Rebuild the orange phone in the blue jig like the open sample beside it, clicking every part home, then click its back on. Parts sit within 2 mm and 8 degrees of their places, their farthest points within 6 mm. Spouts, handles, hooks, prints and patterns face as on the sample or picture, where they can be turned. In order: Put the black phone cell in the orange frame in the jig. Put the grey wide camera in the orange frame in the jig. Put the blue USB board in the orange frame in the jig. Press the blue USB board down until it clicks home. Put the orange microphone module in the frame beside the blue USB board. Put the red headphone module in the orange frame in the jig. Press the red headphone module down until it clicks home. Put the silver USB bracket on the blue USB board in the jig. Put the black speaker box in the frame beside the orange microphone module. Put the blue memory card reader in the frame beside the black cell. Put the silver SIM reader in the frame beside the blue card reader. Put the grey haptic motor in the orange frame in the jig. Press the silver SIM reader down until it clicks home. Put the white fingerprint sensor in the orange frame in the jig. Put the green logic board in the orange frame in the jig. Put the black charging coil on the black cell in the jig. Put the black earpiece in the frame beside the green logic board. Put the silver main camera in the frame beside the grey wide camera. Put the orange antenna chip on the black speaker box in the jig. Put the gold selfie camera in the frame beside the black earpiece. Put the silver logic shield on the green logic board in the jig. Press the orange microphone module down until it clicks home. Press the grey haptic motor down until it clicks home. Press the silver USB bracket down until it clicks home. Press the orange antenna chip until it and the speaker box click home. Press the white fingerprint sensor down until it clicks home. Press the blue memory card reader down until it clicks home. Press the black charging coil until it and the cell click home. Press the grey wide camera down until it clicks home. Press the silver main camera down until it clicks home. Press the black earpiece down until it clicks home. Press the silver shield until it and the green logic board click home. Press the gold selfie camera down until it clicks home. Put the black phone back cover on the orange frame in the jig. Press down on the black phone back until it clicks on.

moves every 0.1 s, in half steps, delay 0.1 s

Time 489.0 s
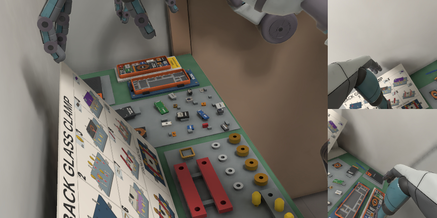C532 R484587518500600500403500477119t521486652i530630654m506630655e579616550 L474555395500600500597500524119t521513652i530370654m506370654e586558352

hold
B499502498
B497509494
B493517487
B490525481
B488531477
B487534476
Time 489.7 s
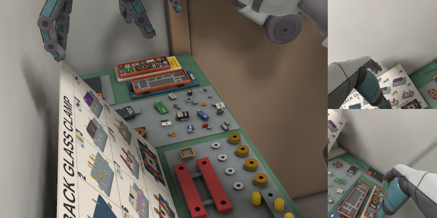C532 R488588519500600500402500480119t521486652i530630654m506630655e585616547 L474555396501600500598499521119t521513652i530370654m506370654e585558349

B488533477
B489528479
B492522483
B495514489
hold
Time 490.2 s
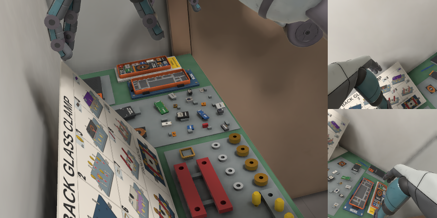C532 R500587516500600500401500487119t521486652i530630654m506630655e598616538 L477555395500600500599500513119t521513652i530370654m506370654e584558340

hold
hold
hold
hold
hold
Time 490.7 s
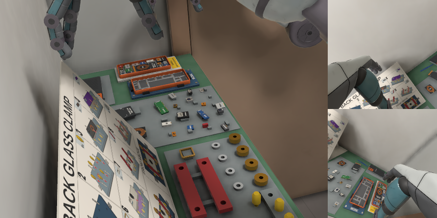C532 R500587517500600500401500488119t521486652i530630654m506630655e599616538 L477555396500600500599500513119t521513652i530370654m506370654e583558340

R500542498e530506541 L510516501t500498501i500502501m500502500
R502588500500500498500e563518552 L519534509t500495501i500506501m500506500
R517628507501498496500 L528556516500498500500t500491501i500509501m500509500
R539626510 L534558519t500490501i500510500m500511500
R574608517500498498500 L540568516500498500500t500489500i500510500m500511500
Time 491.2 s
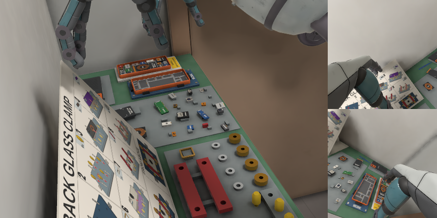C532 R501601517502600501401502488119t521486652i530630654m506630654e609619544 L480561397500600500599500513112t522508653i530377655m506375654e586561339

R608580522 L544574517t500489500i500510500m500511500
R629550529502500498500 L544574518500498500500t500498500i500501500m500501500
R639536530 L544574520500498500500t500493500i500505500m500503500
R638532524501500496500e651500516 L542574520t500498500i500501500m500502500
R635542514e657492507 L542576520500498498500t500498500i500501500m500501500
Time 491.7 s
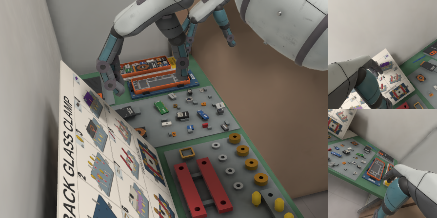C532 R527620523502600502401503487119t521486652i530630654m506630654e644625550 L490579401500600500599500515090t522497653i530387655m506386654e597572337

R624562494501498494500e658484495 L542576518t500494500i500504500m500503500
R612584478e651468516 L544576518500498500500t500501500i500499500m499500500
R587600460501498496500e622462522 L544568518t500496500i500502500m500502500
R566616447501498494500e597474498 L545572523500498500500t500502500i500499500
R544620436e558480502 L543562522
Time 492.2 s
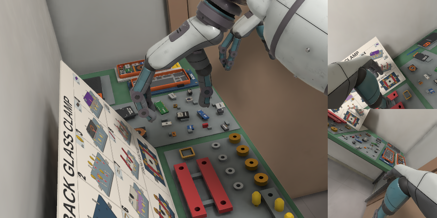C532 R557637520505600502401506486119t521486652i530630654m506630654e682619553 L501597406500600500599500516082t522492653i530390655m505389654e608580336

R532620430e538486500 L542556520500498498500
R526614433500500498500e526494486 L540546516500498498500
R521606436500500498500e512500484 L540534518
R516588444500498498500e496500501 L538524516500498500500
R515578454e496500501 L534522517
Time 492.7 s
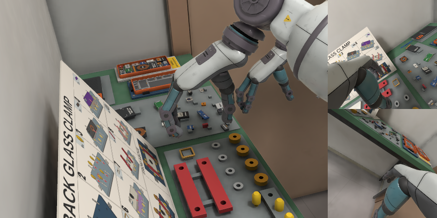C532 R566665504508600503401509486119t521486652i530630654m506630654e692617550 L512610411500600500598500518082t522493653i530390655m506390654e616586336

R509560465 L528514514
R508548471 L523510511
R505530480e497502495 L517506507
R504518488e490500513 L512506504
R500508498500500500500e489500517 L506502503
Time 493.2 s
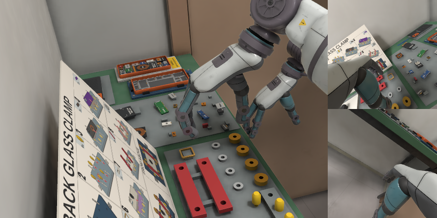C532 R568680495509600503402509485119t521486652i530630654m506630654e692617548 L519613414500600500598500519082t522493653i530390655m506390654e620588336

R500504500
hold
hold
hold
hold
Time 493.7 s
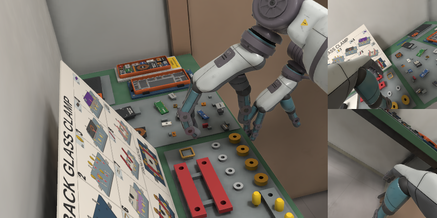C532 R568681495509600503402509485119t521486652i530630654m506630654e691617550 L519614415500600500598500519082t522493653i530390655m506390654e620589336

R500500500
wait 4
L500500502 B503497496
B510490483
B519482468
B524477459
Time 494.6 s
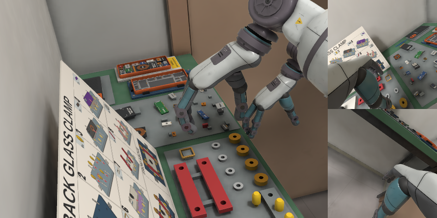C532 R567681499509600503401509487119t521486652i530630654m506630654e690617551 L516613420500600500599500516082t522493653i530390655m506390654e617589338

B523479462
B516486475
hold
hold
hold
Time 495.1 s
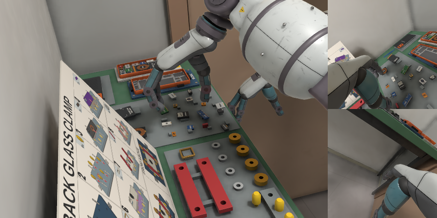C532 R560682515510600502401510496119t521486652i530630654m506630654e689617555 L502614441501600499600499507082t522493653i530390655m506390654e593589351

hold
hold
hold
hold
hold
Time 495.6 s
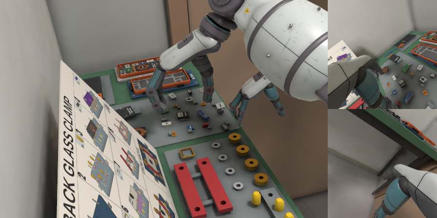C532 R561681514509600502401510496119t521486652i530630654m506630654e689617555 L503614440500600500600500507082t522493653i530390655m506390654e595589350

L476488515500494500500t500503500i500498500m500498500
L443480532500486502500t500507500i500494500m500495500
L407482555500480502500t500510500i500491500m500491500
L390494565498476502500t500511500i500490500m500489500e410512604
L387502568498476502500t500511500i500491500m500489500e409504610
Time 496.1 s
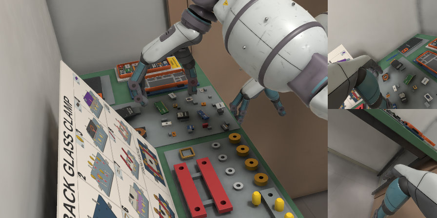C532 R561681514509600502401509496119t521486652i530630654m506630654e689617555 L491611447500600500599500517097t521501654i530383655m506383655e586591360

L394506561499476504500t500508499i500492499m500491500e423500602
L414520550499480504500i500495500e445502585
L431532541499484504500
L454538528499488504500i500499500
L471538516499490504500
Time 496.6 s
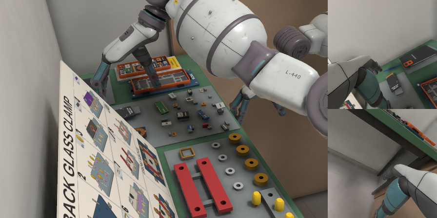C532 R561681514509600502401509496119t521486652i530630654m506630654e689617555 L468616460499600499594501535117t521511653i530373654m506373655e567592386

L487530506
L493518503
hold
hold
hold
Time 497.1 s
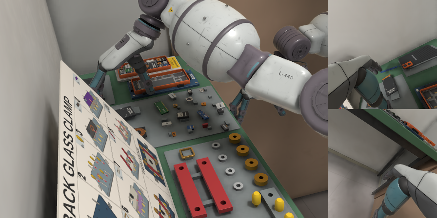C532 R561681514509600502401509496119t521486652i530630654m506630654e689617555 L466620461498600499593502537118t521511653i530373654m506373655e567593388

hold
L500518502
L499534504
L499544504
L498538502500498502500
L500530502e506504499
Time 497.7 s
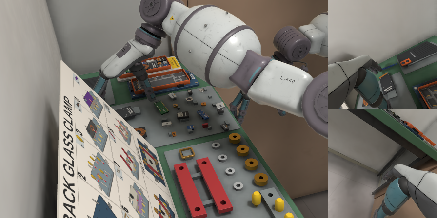C532 R561681514509600502401509496119t521486652i530630654m506630654e689617555 L466626462498600499593502537118t521511653i530373654m506373655e569595389

L502522500
hold
L500504500
hold
hold
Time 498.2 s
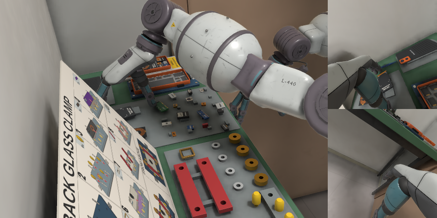C532 R561681514509600502401509496119t521486652i530630654m506630654e689617555 L466630462497600499593503538118t521511652i530373654m506373655e570595389

hold
hold
L500502500
L500504500
L500506500
L500500500
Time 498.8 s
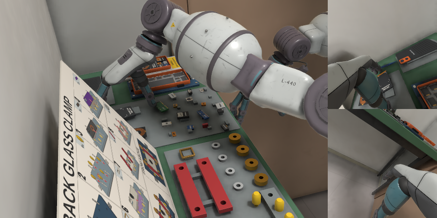C532 R561681514509600502401509496119t521486652i530630654m506630654e689617555 L465630462498600499593503538118t521512652i530373654m506373655e570595389

hold
Lt500499500
hold
Lt500499499
hold
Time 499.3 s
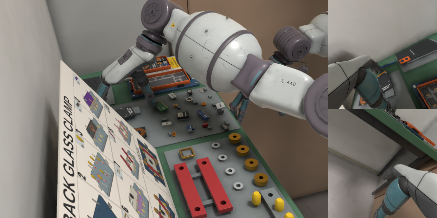C532 R561681514509600502401509496119t521486652i530630654m506630654e689617555 L466630462497600499593503538118t521511652i530373654m506373655e570596389

Lt501498500
Lt501496501
hold
Lt500499501
Lt499502501
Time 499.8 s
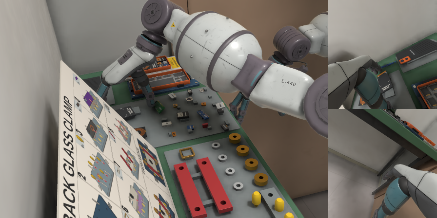C532 R561681514509600502401509496119t521486652i530630654m506630654e689617555 L465630462497600499593503538114t522507653i530373654m506373655e570596389

Lt499503500
Lt499503500
hold
Lt500503499
Lt500502499
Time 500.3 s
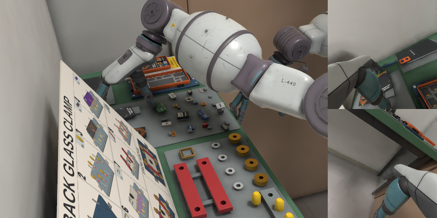C532 R561681514509600502401509496119t521486652i530630654m506630654e689617555 L465630462497600499593503538118t521511653i530373654m506373655e570595389

hold
hold
Lt500499501
hold
Lt500496501i500503500m500502500
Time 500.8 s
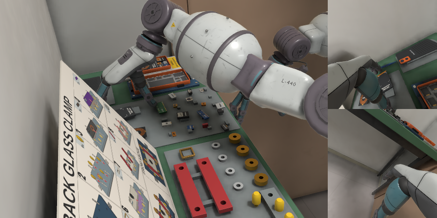C532 R561681514509600502401509496119t521486652i530630654m506630654e689617555 L466630462497600499593503538119t521512652i530373654m506373655e570596389

L496498499500502500500t500494501i500506500m500505500
L492494497t500494501
L488494496i500505500m500505500
L488498496m500505500
L494504497
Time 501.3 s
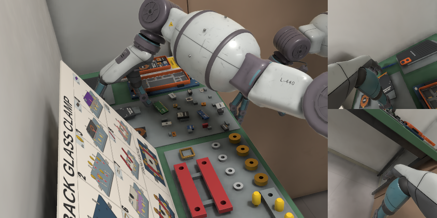C532 R561681514509600502401509496119t521486652i530630654m506630654e689617555 L464629461497600499593503537106t521506653i530380654m506378655e569595389

L498504498t500503500i500501500m500499500
L500508500t500499500i500504500m500501500
L500508500t500504499i500501500
Lt500499499
Lt500498499i500498500
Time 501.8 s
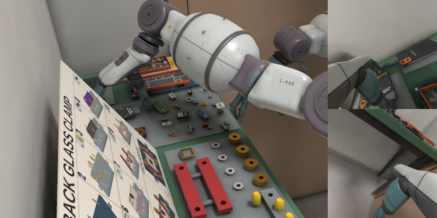C532 R561681514509600502401509496119t521486652i530630654m506630654e689617555 L463631461497600499593503537104t522506654i530383655m506381655e569595389

hold
Lt500499500i500501500m500501500
Lt500499500i500499500m499500500
Li500499500m499500500
Li500499500m500499500
L500500498m501500500
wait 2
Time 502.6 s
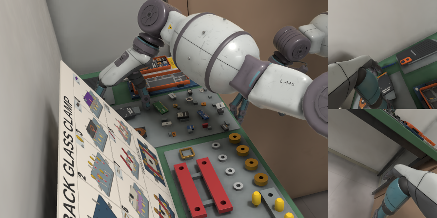C532 R561681514509600502401509496119t521486652i530630654m506630654e689617555 L463631461497600499593503537101t522503653i530381655m506382655e569595389

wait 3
L500502500
L500504500
L500506500
L500506500
hold
L500504500
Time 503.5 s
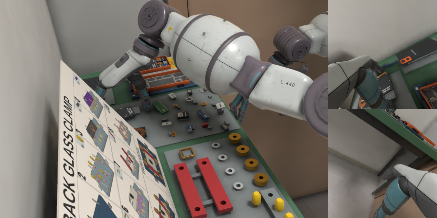C532 R561681514509600502401509496119t521486652i530630654m506630654e689617555 L463632461497600499593503537101t522503653i530381655m506382655e570595389

L500504502
hold
L500500500
hold
hold
hold
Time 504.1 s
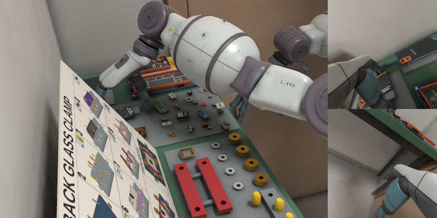C532 R561681514509600502401509496119t521486652i530630654m506630654e689617555 L463632461497600499593503537101t521503653i530381655m506382655e570596389

Lt500499500
hold
Lt500498500i500502500m500502500
L497500504t500495500i500505500m500505500
L495500507t500494500i500505500
L499500510i500505500m500505500
L503500507t500495500i500505500m500505500
L508502503t500495500i500505500m500505500
L508502501t500495500i500505500m500505500
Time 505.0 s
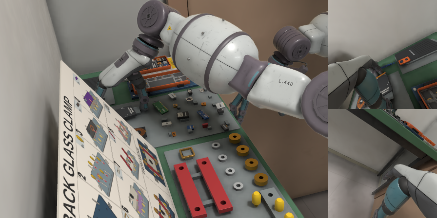C532 R561681514509600502401509496119t521486652i530630654m506630654e689617555 L463632462497600499593503537087t521496653i530388655m506388655e569596390

L508502501t500495500i500505500m500505500
L506502503t500495500i500505500m500505500
L504502503t500495500i500505500m500505500
L504502503t500495500i500505500m500505500
Lt500495500i500505500m499505500
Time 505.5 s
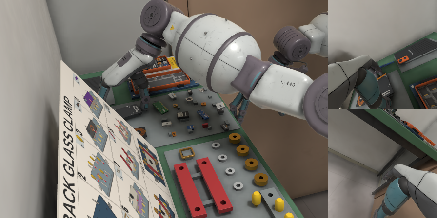C532 R561681514509600502401509496119t521486652i530630654m506630654e689617555 L465632463497600499593503537073t521490653i530396654m506396655e570596390

Lt500499500i500501500m499500500
Lt501496500i500502500m500501499
Lt501493500i500504500m500502499
hold
L503484505t501492500i500505500m500503500
L508452513498502502500i500505500
L525436540498506502500t500492500
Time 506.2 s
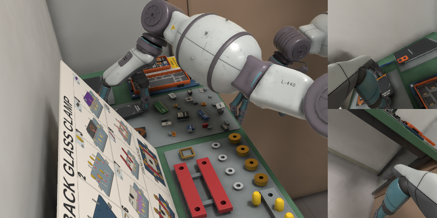C532 R561681514509600502401509496119t521486652i530630654m506630654e689617555 L466631463498600499593503537070t521488653i530398655m506397654e570596390

L548446576498510500500e486496528
L568476605500512498500e494508544
L569490611500514500500e496514552
L562500600500512500500e501516551
L554506585500510498500
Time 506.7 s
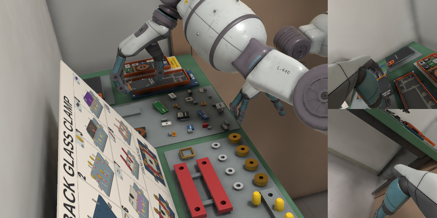C532 R561681514509600502401509496119t521486652i530630654m506630654e689617555 L477621482496600499596504529070t521488653i530398655m506397654e568597398

L543508567500508498500
L533514551
L521514533500504500500
L512510518
L505504507
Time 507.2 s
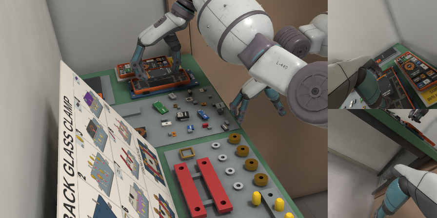C532 R561681514509600502401509496119t521486652i530630654m506630654e689617555 L487624498497600498597503523070t521488653i530398655m506397654e569600407

hold
hold
L498514498502500498500
L499528496505500497500
L499532494
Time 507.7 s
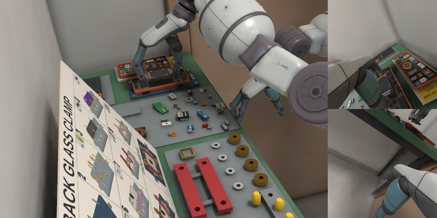C532 R561681514509600502401509496119t521486652i530630654m506630654e689617555 L488626499497600499597503523070t521488653i530398655m506397654e570601407

L499520496
L498508500e499498494
hold
L500500500
hold
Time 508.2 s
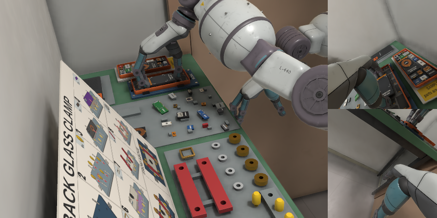C532 R561681514509600502401509496119t521486652i530630654m506630654e689617555 L487629498498600501597502523070t521488653i530398655m506397654e571602406

hold
L500504500
L500508498
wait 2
Lt499493500
hold
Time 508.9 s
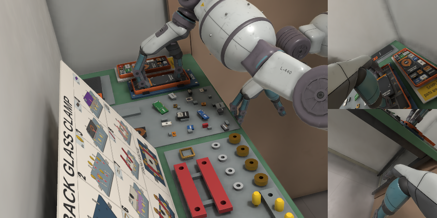C532 R561681514509600502401509496119t521486652i530630654m506630654e689617555 L488630498498600501597501523070t521488653i530398655m506397654e571602406

hold
L500500500500500500500
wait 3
Lt500495500i500503500m500502500
Lt500499500i500501500m500501500
Lt500501500i500499500m500499500
hold
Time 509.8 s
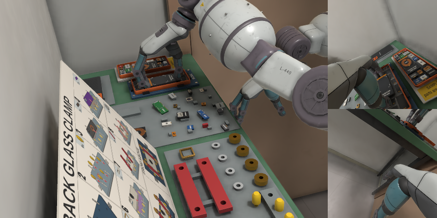C532 R561681514509600502401509496119t521486652i530630654m506630654e689617555 L488630498499600501597501523071t520489653i530397655m506397655e571602406

Lt500501500i500499500m500498500
Lt500501500i500498500m500498500
Lt500503500i500497500m500497500
hold
L500494500t500502500
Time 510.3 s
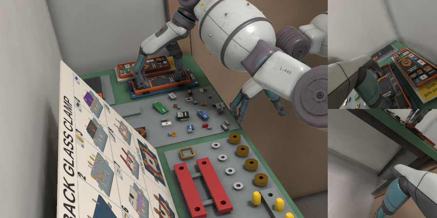C532 R561681514509600502401509496119t521486652i530630654m506630654e689617555 L488630498499600501597501523076t520491653i530395655m506394655e571602406

L500476500500500502500
L502464500t500499500
L502466500t501499500
L502480500
L500490500
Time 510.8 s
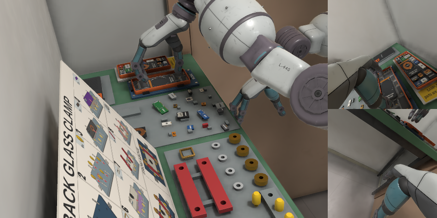C532 R561681514509600502401509496119t521486652i530630654m506630654e689617555 L488624498498600501597502523077t521491653i530394655m506393655e570601406

hold
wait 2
Lt500501500i499497500m500503499
Lt500507501i497490501m500524490
Lt500516500i494486500m501544469
Lt501515500i493482498m502546451
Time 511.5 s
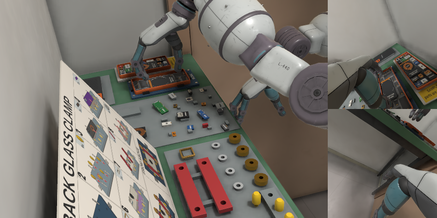C532 R561681514509600502401509496119t521486652i530630654m506630654e689617555 L488623498498600501597502523078t521493653i529390655m506400652e570601407

Lt501515498i495489498m503528451
Li497491498
hold
Lm500500496
hold
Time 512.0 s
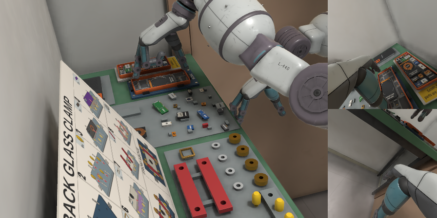C532 R561681514509600502401509496119t521486652i530630654m506630654e689617555 L488623498498600501597502523084t522513652i521371653m508446595e570601407

hold
L505492493t499495501i500501500
L510486485t499491501i500504501
L520486477t500489501i500507502
L527492470498498498500t500489501i500510502
L532496462t500489500i500511501e515504464
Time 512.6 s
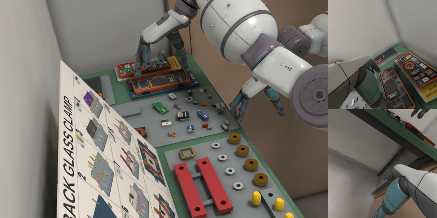C532 R561681514509600502401509496119t521486652i530630654m506630654e689617555 L490621496498600501597502523075t521505653i521374653m508445593e571601404

L534496459t500489500i500511500e518502458
L537498455500498500500t500490500i500510500e523504455
L539498453t500491497i500510500
L539500453498498498500t501490490i500511495
L537498453498498498500t502490484i501511489
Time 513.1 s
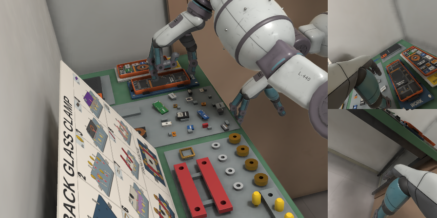C532 R561681514509600502401509496119t521486652i530630654m506630654e689617555 L499620485498600501597502524050t522489653i521391655m508445593e576602394

L537500455t502491483i502510485
L539502453500496498500t502493488i503509485
L539500453t501492495i503509491
L539500455t500491498i502510496e527498455
L535502455498498498500t500490499i501510499
